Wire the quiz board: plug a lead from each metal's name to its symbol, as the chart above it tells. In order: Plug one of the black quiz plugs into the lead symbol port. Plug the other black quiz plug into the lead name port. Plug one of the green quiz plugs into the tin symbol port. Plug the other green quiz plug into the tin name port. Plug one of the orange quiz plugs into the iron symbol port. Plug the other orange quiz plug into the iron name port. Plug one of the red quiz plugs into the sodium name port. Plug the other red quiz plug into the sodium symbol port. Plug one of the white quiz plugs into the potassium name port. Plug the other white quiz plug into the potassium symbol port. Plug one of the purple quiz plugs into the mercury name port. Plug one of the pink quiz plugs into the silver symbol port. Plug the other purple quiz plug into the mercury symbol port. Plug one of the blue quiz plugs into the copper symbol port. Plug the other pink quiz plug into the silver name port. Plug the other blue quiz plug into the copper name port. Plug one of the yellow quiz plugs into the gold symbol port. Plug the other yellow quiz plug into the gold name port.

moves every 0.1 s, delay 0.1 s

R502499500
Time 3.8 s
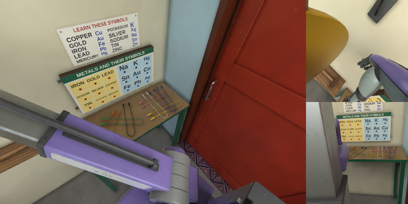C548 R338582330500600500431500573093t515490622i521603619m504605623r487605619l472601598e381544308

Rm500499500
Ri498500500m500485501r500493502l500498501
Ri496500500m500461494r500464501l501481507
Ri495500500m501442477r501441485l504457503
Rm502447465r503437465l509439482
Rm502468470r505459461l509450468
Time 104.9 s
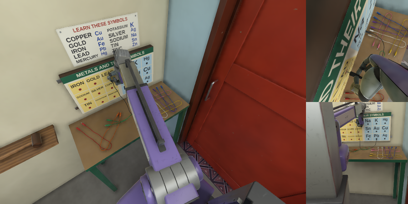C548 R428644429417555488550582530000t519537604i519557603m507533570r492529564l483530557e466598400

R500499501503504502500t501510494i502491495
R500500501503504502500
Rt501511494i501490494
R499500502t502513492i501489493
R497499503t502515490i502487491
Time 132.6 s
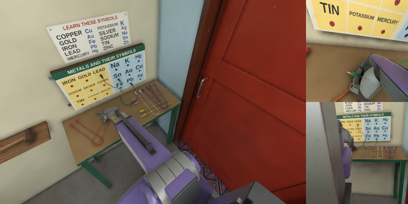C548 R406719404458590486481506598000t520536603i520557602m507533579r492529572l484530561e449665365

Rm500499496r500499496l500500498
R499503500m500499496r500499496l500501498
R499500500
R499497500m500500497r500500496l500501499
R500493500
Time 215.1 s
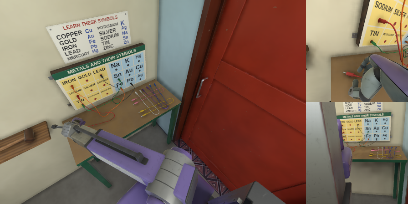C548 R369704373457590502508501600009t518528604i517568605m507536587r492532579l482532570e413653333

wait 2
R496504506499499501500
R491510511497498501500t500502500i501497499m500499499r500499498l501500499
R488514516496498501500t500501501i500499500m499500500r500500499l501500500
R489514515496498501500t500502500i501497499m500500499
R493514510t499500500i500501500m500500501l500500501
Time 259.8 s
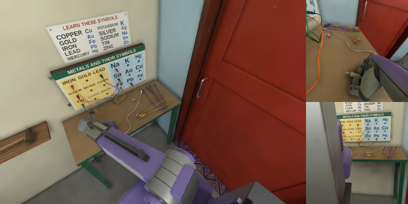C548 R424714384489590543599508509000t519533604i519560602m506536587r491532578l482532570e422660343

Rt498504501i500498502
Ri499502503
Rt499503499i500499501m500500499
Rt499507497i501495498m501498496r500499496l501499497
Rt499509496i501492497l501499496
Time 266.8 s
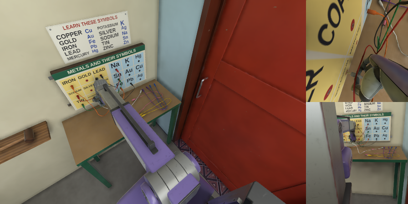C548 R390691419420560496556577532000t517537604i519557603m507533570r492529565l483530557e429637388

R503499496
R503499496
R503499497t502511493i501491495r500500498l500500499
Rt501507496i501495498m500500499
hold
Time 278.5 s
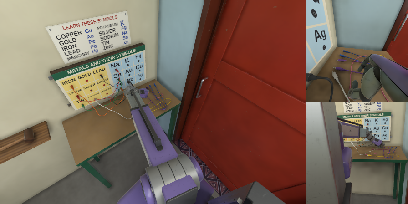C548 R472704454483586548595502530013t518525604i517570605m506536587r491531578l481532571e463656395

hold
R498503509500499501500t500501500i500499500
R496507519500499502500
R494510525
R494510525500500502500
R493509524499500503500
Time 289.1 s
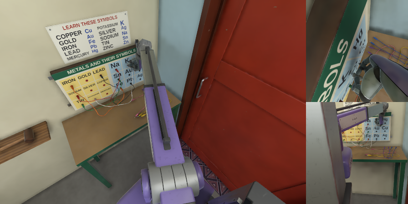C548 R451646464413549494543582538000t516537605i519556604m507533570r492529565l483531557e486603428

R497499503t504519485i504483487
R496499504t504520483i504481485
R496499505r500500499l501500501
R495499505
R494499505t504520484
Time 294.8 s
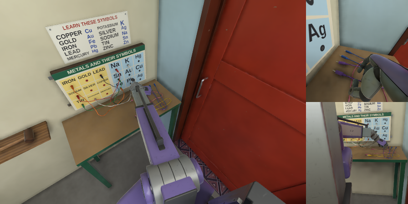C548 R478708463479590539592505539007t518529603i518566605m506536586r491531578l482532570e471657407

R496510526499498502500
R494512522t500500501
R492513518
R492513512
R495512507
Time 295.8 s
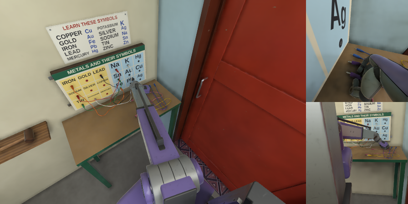C548 R478714476476590537591506542006t518530604i519565603m506536587r491531578l482532570e473662420

hold
Ri500497501
Ri500497501
Rt500502500i500497501
Rt499503500i500497501r500500499
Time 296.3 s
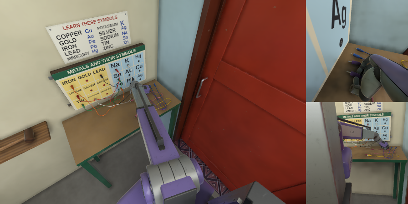C548 R477719478477590538591506540000t518535604i519560603m507536587r491531579l482532570e471666422

Ri499501502
Rt499502499i500498500m500500499r500500498l501500500
Rt500506497i501495498m500498496r500499496l501500497
Rt500509495i501492496l502499496
Rm500498496r500499496
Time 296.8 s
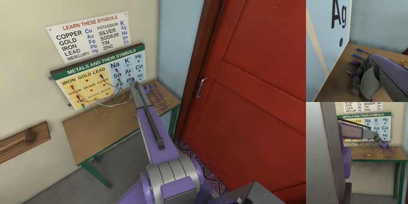C548 R477719478477590537591507540000t518536603i519558602m507535584r491531577l482532568e471666422

Rm500498496r500499496l502500496
Ri501492497m500498496r500499496l502500496
Rt500508496m500499496r501499496
Rm500499496r501499496l501499496
Rt500508496m500499496r501499496l500499496
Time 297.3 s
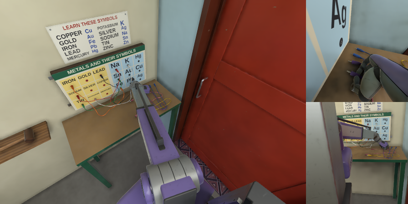C548 R477719478477590537591507541000t518537603i519558603m507533579r492530573l484531562e471666422

Rm500499496r500499496
Rm500499496r500499496l500500498
hold
Rm500500497r500499496l500501499
hold
Rm500500498r500500496l500501499
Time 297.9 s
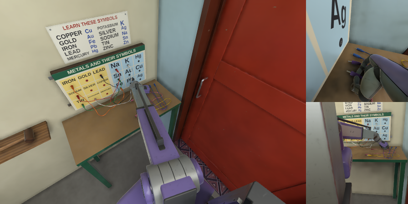C548 R477719478477590538591507540000t518537603i519558603m507532573r492529568l484531558e471666422

Rm500501498r500500496l500500499
R500502500
R500499499m500501498r500500496
R500495499
R502491497
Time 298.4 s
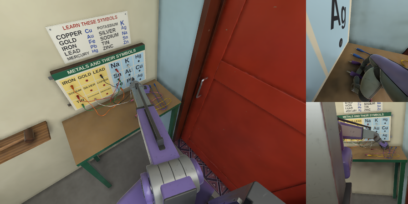C548 R474716474477590537591507540000t518537604i519558604m507533570r492529565l483531556e468664418

R506487492t500507496i501493496
R509486487t500504498i501495498
R510488485i501496498m500500501l500500502
R511490484r500500499
R512491479500501500500m500500502l500500503
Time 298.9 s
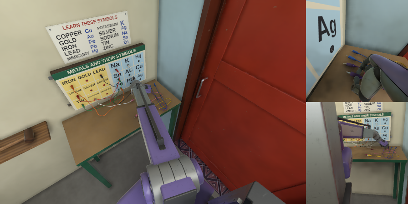C548 R478711469477590538591507540000t518537604i519558604m507533570r492529565l483531556e472659412

R513489474
R511487470500502501500
R508486469
R503486468
R498487469499501501500
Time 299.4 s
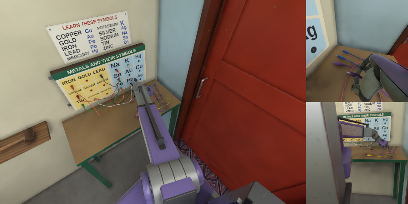C548 R482705455477589538592508538000t518537604i519558604m507533572r492529565l483531558e476654399

R493487469
R489487470498501501500t501505497i501495497
R485487472499500501500t501506497i501494496l501500501
R482488473499499501500t501507496i501493496m500500499r500500498l501500500
R481489475499498501500t500508496i501492496
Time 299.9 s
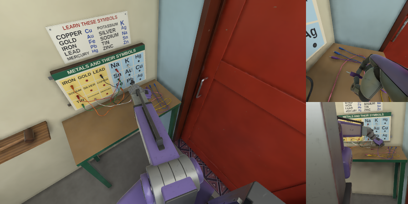C548 R476699441475589537592510537000t518537604i519558604m507533572r492529565l483531558e472648386

R479489476t501508496m500500498
R478489477499498502500l501500500
R477489477499498502500t501506497i501494497
R477489477499497502500i501495497
R476489478499497501500t500505497
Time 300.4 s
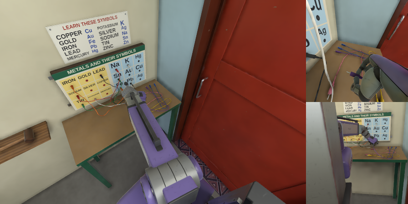C548 R465694430472589535591512540000t518537604i519558604m507533570r492529564l483531557e465642375

R475490479499497501500
R475490480499497501500i501496497m500500501
R474490481499497502500l500500502
R474490482499497502500m500500502
R472491483499497502500t501504498r499501499
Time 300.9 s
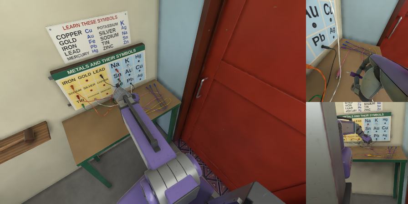C548 R453689421469589533589514544000t517537604i519558604m507533571r492529564l483531557e457638367

R471491484499496501500
R470492486499496501500m500500501r499500500
R470493489498497501500
R468495493498497502500
R467496497499497501500
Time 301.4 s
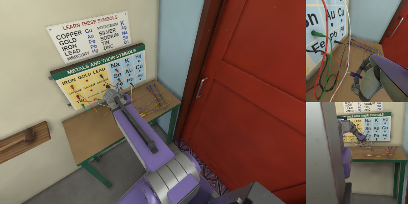C548 R438686415466589529586517548000t518537604i519558604m507533572r492529565l482531558e447635363

R467499503500497501500
R469501508500497501500
R471504514499497500500
R473506517
R475508521
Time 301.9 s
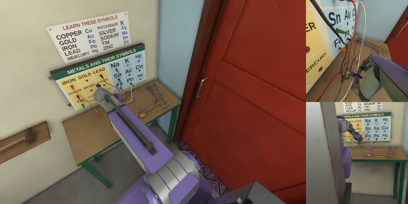C548 R422687419465590527584517552000t518537604i519558604m507533572r492529565l482531558e434636369

R477508522500499500500
R482507521
R486506518
R490505514499500500500
R493503509
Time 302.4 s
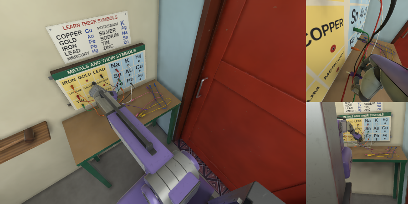C548 R414691429465590526583517553000t518537604i519558604m507533572r492529565l482531558e426639378

R497501505
hold
hold
hold
R498500502501501501500t500505497i501495497
R496500505501502501500t500507496i501493496m500500499r500500498
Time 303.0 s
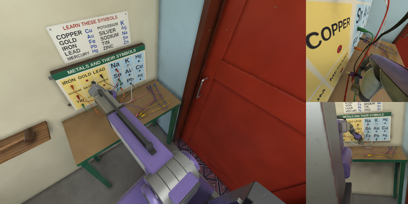C548 R413691430465590526583517553000t518537604i519558604m507533572r492529565l482531558e424639380

R495500506l501500500
R497499505m500500498
R498499504l501500499
R498499504r500500498
hold
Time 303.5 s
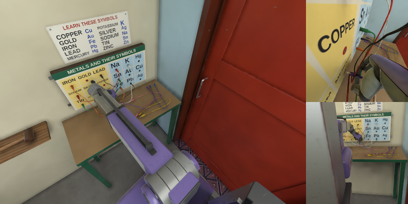C548 R411692432465590527584517551000t517537604i519558604m507533570r492529564l482530557e422640382

hold
hold
hold
hold
R500499501502501501500t502509495i502491495
R499499502504502503500t501510494
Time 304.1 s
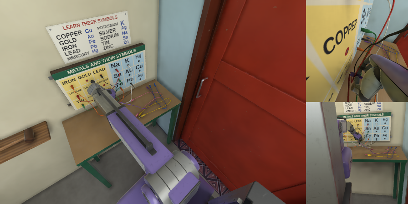C548 R410692433465589528584517551000t517537604i519558604m507533570r492529564l482530557e422640383

R499499501504502503500i502490494
hold
R499499502
R498499503
R497499504t502512493i502490493
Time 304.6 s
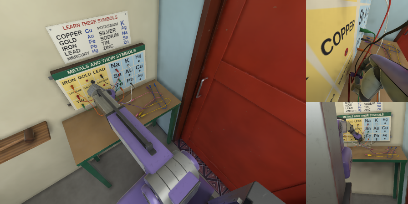C548 R410692434463587531585518550000t516537604i519557603m507533570r492529564l482530557e422641382

R497500505t503514492i503488492
R496500506t503516490i502486491
R496500505t504517489i501485490
R496499505t505519487i503483488
R496500506t506521485i504482486
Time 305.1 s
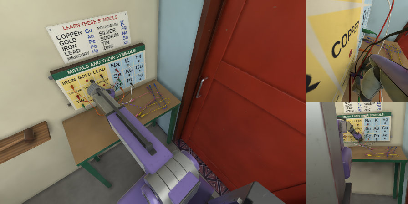C548 R411693439463587532585518550000t514538604i520557603m507533570r492529564l482530557e423643387

R495500507
R494501507
R495501506
hold
hold
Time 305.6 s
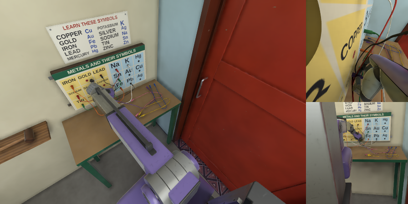C548 R410693441463587532585518550000t514538604i519557603m507533570r492529564l482530557e422643389

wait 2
R499500501
R501499498
R502499498t505515490i503487491m500500503r500500503l501500502
Rt503503497i500498498m500500507r500499506l500501509
Rt502494501i499507502m499503513r499501509l500500510
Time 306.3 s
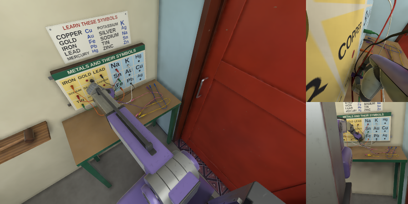C548 R408691436463587532585518550000t515538604i519557603m507532573r492529566l483530559e420641384

Rt502492501i499509502m499502509r499501507l500502511
Rt502491502i499509502r499501505
Rt501496500i499505501m500501503r500501503l500502505
Ri499501500m500501503r500501503l500501502
R501498499t500499499i500501500l500501502
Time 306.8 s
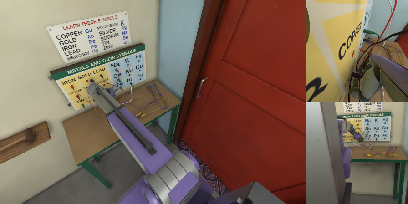C548 R408691436463587531585518550006t518530605i518566605m506535583r492530576l481532569e420641384

R503492498i500501500m500501503
R506486496m500501503r500501501
R512488489t500498500
R517495482
R526499472500498499500
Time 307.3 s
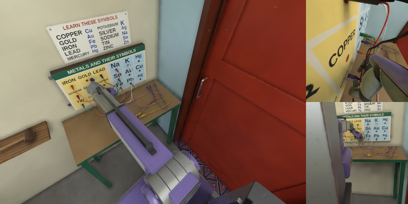C548 R412688432463587531585518550009t518528604i518568605m506536587r492532578l481532570e424637380

R534501466500495499500
R539502467500489499500
R538503473500484498500
R534502482500481497500
R531502487500480497500
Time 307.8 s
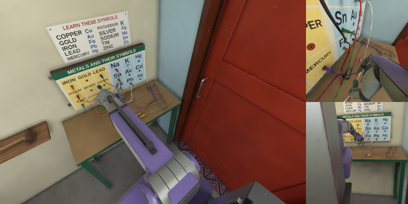C548 R427689419460588524574515566010t518527604i518568605m506536587r492532578l481532570e444638365

R530503492500480497500
R529504495501480497500
R529504499500480497500
R528504501500480497500
R528505503501480498500
